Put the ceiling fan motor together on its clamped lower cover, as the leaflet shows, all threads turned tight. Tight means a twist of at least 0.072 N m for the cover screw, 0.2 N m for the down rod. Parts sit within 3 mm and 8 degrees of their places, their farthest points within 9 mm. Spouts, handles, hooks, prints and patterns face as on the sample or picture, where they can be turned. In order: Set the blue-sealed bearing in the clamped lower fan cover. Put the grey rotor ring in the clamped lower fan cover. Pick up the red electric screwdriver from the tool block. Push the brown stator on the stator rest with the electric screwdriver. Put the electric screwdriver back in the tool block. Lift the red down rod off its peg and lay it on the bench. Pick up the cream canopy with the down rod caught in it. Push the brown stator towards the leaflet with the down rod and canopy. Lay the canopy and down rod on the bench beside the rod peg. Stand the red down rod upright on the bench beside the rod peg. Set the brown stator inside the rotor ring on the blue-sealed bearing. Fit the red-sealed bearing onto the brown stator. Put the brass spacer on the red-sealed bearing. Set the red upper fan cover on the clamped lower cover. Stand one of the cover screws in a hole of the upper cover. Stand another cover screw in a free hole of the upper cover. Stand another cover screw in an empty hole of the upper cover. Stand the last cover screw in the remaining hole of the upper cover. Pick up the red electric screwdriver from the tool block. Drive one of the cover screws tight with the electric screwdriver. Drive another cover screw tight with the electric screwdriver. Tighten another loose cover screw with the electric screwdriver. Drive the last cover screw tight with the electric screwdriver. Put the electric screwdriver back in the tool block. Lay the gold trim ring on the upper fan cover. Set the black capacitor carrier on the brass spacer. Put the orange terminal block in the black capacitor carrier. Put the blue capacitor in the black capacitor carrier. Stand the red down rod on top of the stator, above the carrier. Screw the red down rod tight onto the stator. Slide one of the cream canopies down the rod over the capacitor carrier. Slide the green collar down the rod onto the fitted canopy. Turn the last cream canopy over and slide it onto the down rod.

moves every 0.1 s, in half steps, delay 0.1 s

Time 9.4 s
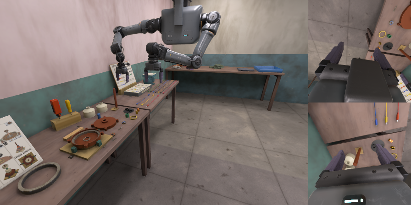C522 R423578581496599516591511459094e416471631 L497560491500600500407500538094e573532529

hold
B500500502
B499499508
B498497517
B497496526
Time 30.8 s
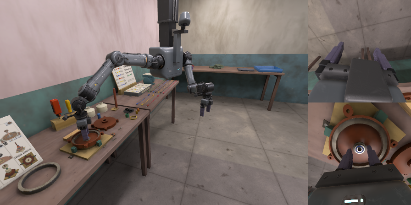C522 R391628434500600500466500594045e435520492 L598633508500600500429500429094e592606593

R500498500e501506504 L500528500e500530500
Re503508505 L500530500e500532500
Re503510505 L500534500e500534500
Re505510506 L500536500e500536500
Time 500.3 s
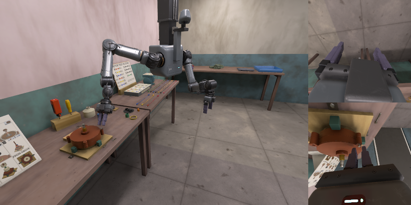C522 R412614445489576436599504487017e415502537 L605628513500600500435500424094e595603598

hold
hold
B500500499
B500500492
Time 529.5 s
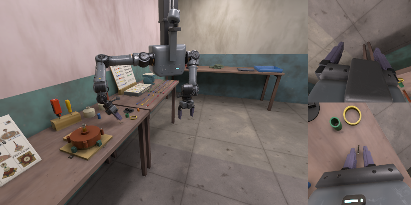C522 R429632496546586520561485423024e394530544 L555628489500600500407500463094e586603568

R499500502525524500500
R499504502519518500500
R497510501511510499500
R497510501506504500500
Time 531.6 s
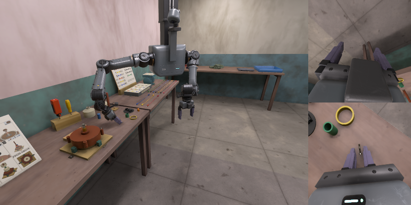C522 R428640496551582526546500411024e397537538 L555628489500600500407500463094e586603568

hold
hold
hold
hold
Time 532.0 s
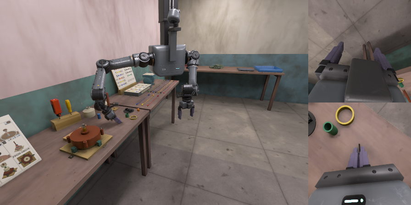C522 R428640496551582526546500411008e397537539 L555628489500600500407500463094e586603568

hold
hold
R500484500
R501466498496498499500
R493452489484494499500
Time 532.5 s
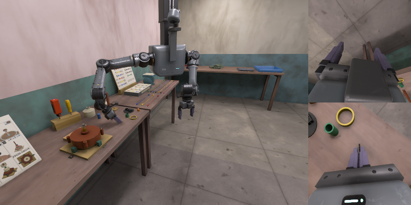C522 R428636496551583525546499411008e396535540 L555628489500600500407500463094e586603568

R485448481473488500500
R472458468468486500500
R462470454466484502500
R457476444466484502500
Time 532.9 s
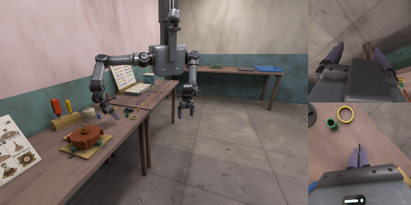C522 R423627489548587511555479419008e394527546 L555628489500600500407500463094e585603568

R455476444465484504500
R454476446467486506500
R454478447467486506500
R456478446468484509500e495500509
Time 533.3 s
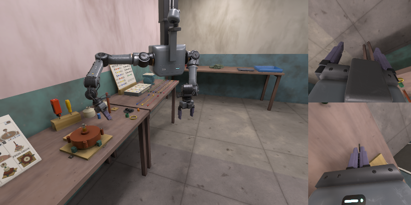C522 R413622477545589493565462434008e393524548 L555628489500600500407500463094e586603568

R454476446467484511500
R454476446467484511500
R454476447469484511500
R456476446469484513500
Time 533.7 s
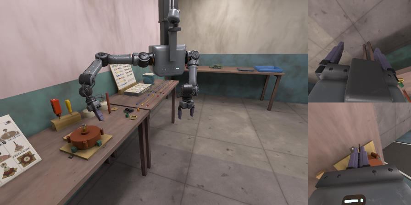C522 R402617465540589477576454453008e393524549 L555628489500600500407500463094e586603568

R456476446469484513500
R454474447470486516500
R454474447471486518500
R454474446471486518500
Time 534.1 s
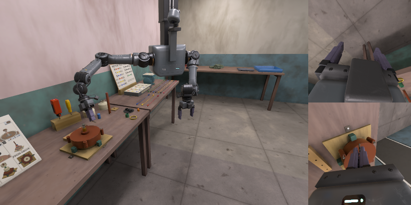C522 R392611453533586461585455473008e393525549 L555628489500600500407500463094e586603568

R454476446471486518500
R454476447471486520500
R454474447472486521500
R454472446472488523500
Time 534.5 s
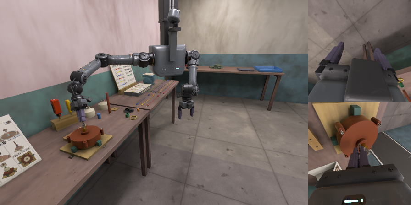C522 R382606441526580446593465492008e394526546 L555628489500600500407500463094e586603568

R454474446472488523500
R454484447474488523500
R455500450475490526500
R467526460474490528500
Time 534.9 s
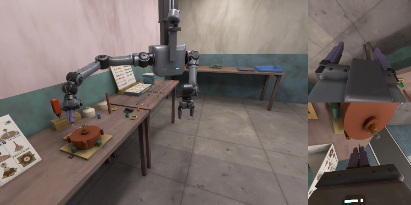C522 R372602430518572433598482507008e395530542 L555628489500600500407500463094e586603568

R479546474477492526500
R490548491484494518500
R496538499490496512500
R500524500494498506500
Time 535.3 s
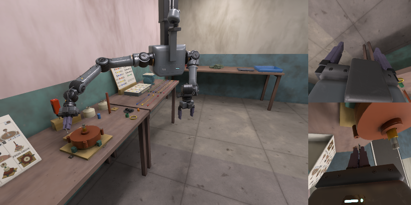C522 R369611426511565425599499513008e396534541 L555628489500600500407500463094e586603568

R501512498
R500506500
hold
hold
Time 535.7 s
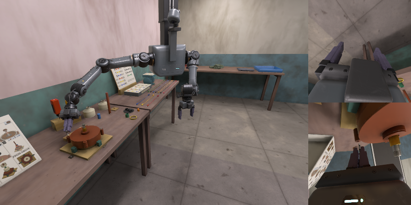C522 R369613426511564424599500514008e396535540 L555628489500600500407500463094e586603568

hold
R500500500
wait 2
R499500502497500510500
R497502501496500518500
R497504501498500514500
R500506500
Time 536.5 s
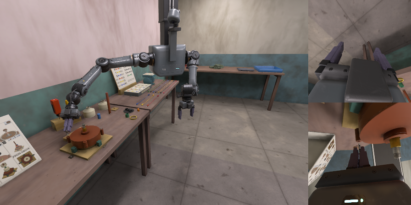C522 R369613426506564423599508514008e396534542 L555628489500600500407500463094e586603568

R500510500
R500514500
R500512500
R500508500
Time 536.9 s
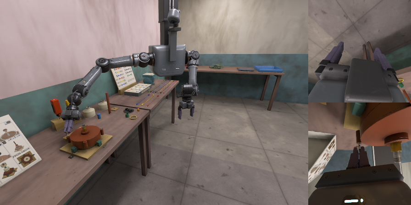C522 R369615426505563423599509514008e396535541 L555628489500600500407500463094e586603568

R500504500
hold
hold
R500506500
